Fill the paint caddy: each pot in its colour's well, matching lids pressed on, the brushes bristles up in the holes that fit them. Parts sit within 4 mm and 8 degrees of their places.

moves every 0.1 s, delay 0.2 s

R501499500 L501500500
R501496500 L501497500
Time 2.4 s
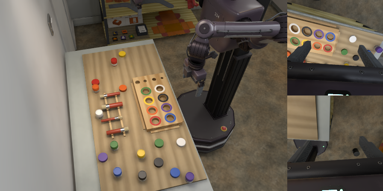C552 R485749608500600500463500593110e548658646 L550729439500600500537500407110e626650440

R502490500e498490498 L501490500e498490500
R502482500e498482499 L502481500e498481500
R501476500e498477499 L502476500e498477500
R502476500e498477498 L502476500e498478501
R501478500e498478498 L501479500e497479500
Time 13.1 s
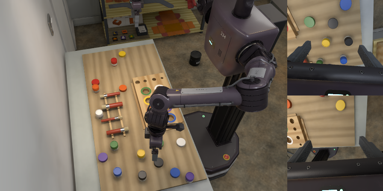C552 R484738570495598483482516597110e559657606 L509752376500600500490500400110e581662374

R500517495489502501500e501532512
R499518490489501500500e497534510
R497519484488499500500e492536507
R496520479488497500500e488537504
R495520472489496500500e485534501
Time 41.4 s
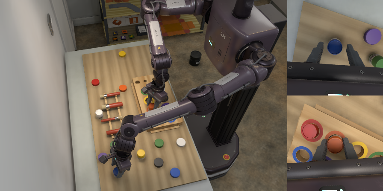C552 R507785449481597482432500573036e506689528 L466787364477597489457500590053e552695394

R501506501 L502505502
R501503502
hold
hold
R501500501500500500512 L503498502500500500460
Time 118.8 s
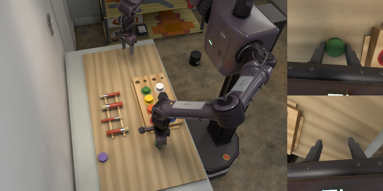C552 R474768540500600500432500573060e524676590 L516798404501600500490500600045e570685374

L502491500500500500490
L501483502
L499476508
L497473517500499500500
L495473529500498500500e488488511
L494476539500498500500e482487517
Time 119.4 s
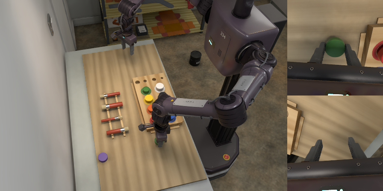C552 R474768540500600500432500573060e524676590 L516791405500600500490500600045e571682374

L492481545500498500500
L492485547500498500500
L491488549500497500500
L491491549
L492493548501498500500
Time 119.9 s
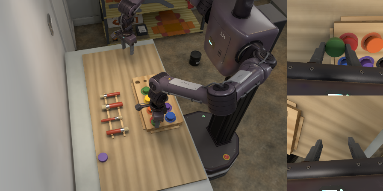C552 R474768540500600500432500573060e524676590 L512779426500600500487500599045e562677383

L492495548501497500500
L492497548500497500500
L491498549500498501500e478503542
L491500549500498501500
L492502548500498501500
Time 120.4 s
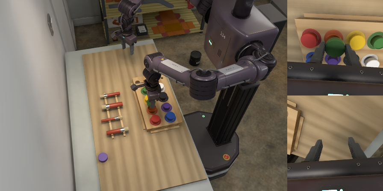C552 R474768540500600500432500573060e524676590 L506776453501600500481500598045e549679400

L493506543501498500500
L494508536501498500500
L496509526
L498510517500499501500
L499511508
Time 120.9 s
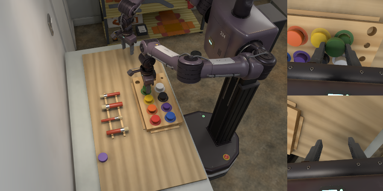C552 R474768540500600500432500573060e524676590 L501779478501600500477500597045e541683422

L501511502
L502507499
hold
hold
L501499499
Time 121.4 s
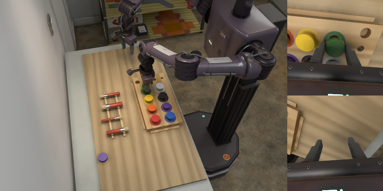C552 R474768540500600500432500573060e524676590 L500784483500600500477500597045e540687427

hold
L502500498
L503501498
L502504498
L501506499
L502506500
L502504500500500500512
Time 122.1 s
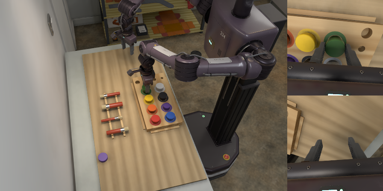C552 R474768540500600500432500573060e524676590 L501785483500600500477500597045e540687427

L501502499
hold
hold
L502498500
L502494500
